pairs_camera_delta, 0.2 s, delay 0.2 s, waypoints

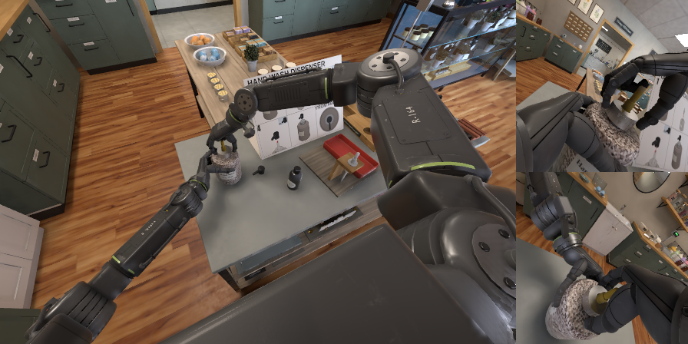R -110 -71 644, 3 58 82, -100 5 0, 48, tips 13 9 105, 20 69 105, 5 69 105, -8 34 51, -18 33 48. L -117 -43 677, 77 -32 55, 60 65 -46, 81, tips 13 14 101, 17 -89 103, 3 -89 104, -11 -87 103, -24 -87 87. Base. Head -25 54. Camera 1482, 0 -59 -81

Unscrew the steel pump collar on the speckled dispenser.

R: position x=-2 y=+1 z=-2 rotation rx=-0.2 ry=+21.8 rz=+32.7 grip=-1 thumb thumb_x=+0 thumb_y=+0 thumb_z=+0 index index_x=+0 index_y=+0 index_z=+0 middle middle_x=+0 middle_y=+0 middle_z=+0 ring ring_x=+0 ring_y=+1 ring_z=+4 little little_x=+0 little_y=+0 little_z=+2 | L: position x=+0 y=-1 z=+1 rotation rx=-0.5 ry=-0.4 rz=+0.6 grip=-4 thumb thumb_x=+0 thumb_y=-6 thumb_z=+2 index index_x=+0 index_y=+6 index_z=+2 middle middle_x=+0 middle_y=+1 middle_z=+0 ring ring_x=+0 ring_y=+3 ring_z=+1 little little_x=+0 little_y=-1 little_z=+0 | base forward=+0 left=+0 turn_left=+0.0
